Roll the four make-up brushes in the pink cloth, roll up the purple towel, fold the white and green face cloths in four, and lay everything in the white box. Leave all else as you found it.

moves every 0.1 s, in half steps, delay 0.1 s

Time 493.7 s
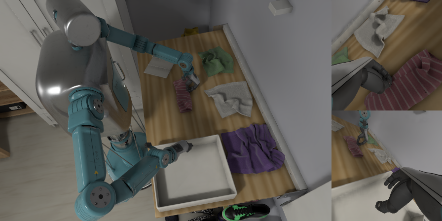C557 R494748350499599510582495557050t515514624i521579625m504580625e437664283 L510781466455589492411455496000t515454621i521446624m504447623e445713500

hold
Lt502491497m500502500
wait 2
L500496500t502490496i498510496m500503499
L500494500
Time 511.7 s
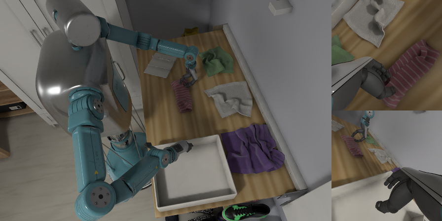C557 R494749350499599510582495557050t515514624i521579625m504580625e437664283 L504776473433574491426433498028t515475624i521432625m504432625e451708499

L494502500
L493500498
L491500499
hold
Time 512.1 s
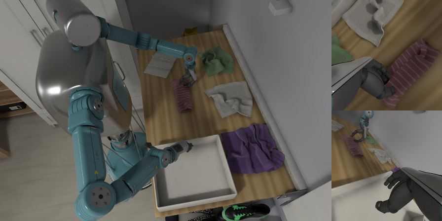C557 R494748350499599510582495557050t515514624i521579625m504580625e437664283 L503776473433574491426433498028t515475624i521432625m504432625e449709500

L496500499
hold
hold
hold
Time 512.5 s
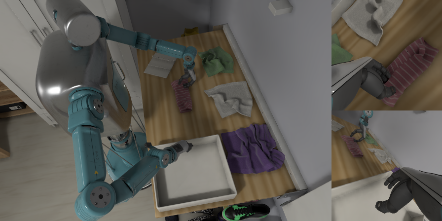C557 R494749350499599510582495557050t515514624i521579625m504580625e437664283 L502776473433574491426433498028t515475624i521432625m504432625e449709501

hold
hold
hold
hold
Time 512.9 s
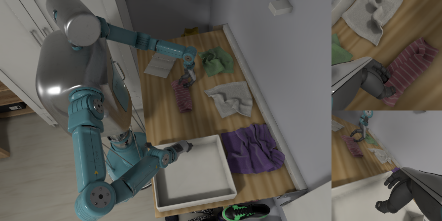C557 R494748350499599510582495557050t515514624i521579625m504580625e437664283 L502776473433574491426433498028t515475624i521432625m504432625e449709501

hold
hold
hold
hold
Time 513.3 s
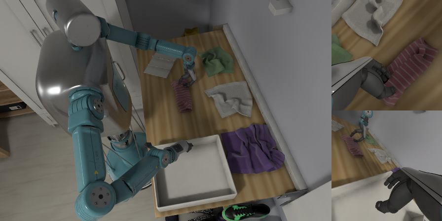C557 R494748350499599510582495557050t515514624i521579625m504580625e437664283 L502776473433574491426433498028t515475624i521432625m504432625e449709500

hold
hold
L502500499499496498500
L502502499499490498500
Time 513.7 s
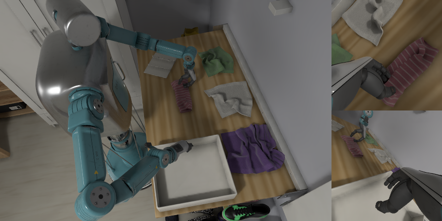C557 R494749350499599510582495557050t515514624i521579625m504580625e437664283 L502776473433574491426433498028t515475624i521432625m504432625e449710501

L501502497499484498500
L501500497499480498500
L501500497501476497500
L499500498501476497500
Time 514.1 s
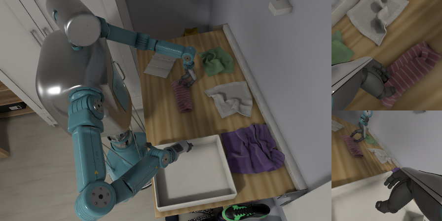C557 R494749350499599510582495557050t515514624i521579625m504580625e437664283 L503776472437575482426434487028t515475624i521432625m504432625e447711502

L499500496499476498500
L499500498499474498500
L499500496502472499500
L497500497502474499500
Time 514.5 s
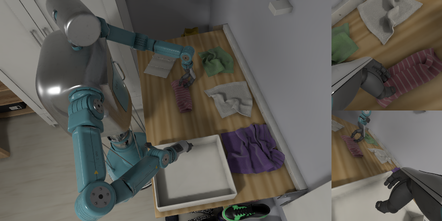C557 R494748350499599510582495557050t515514624i521579625m504580625e437664283 L503776471442576470429435473028t515475624i521432625m504432625e444713503

L495500498501478497500
L495500498499484498500
L495498498
L492498496500498500500
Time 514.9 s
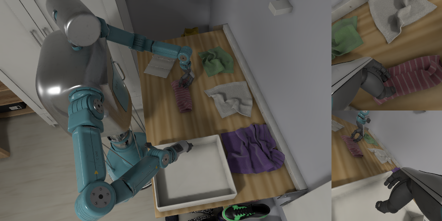C557 R494748350499599510582495557050t515514624i521579625m504580625e437664283 L502776471447577464431436465028t515475624i521432625m504432625e442714504

L492500496
L493500498
hold
hold
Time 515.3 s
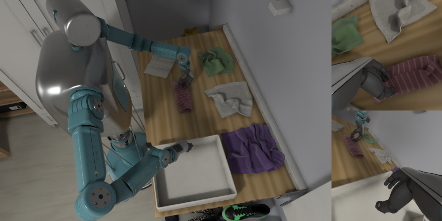C557 R494748350499599510582495557050t515514624i521579625m504580625e437664283 L500776470447577464432436464028t515475624i521432625m504432625e441715504

hold
hold
hold
L501498502500502500500
